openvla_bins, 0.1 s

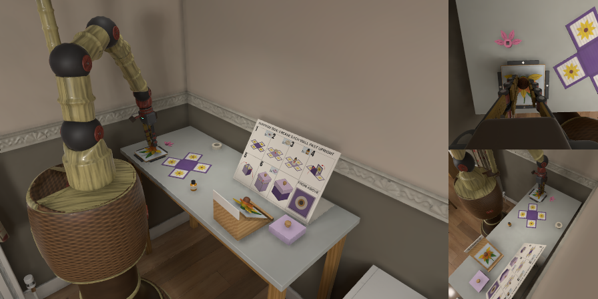R -379 -40 1626, 7 85 53, 66 36 -66, 25. Base. Camera 813, 1 -88 -48

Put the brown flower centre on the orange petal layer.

127 129 129 128 128 128 29 128 128 128
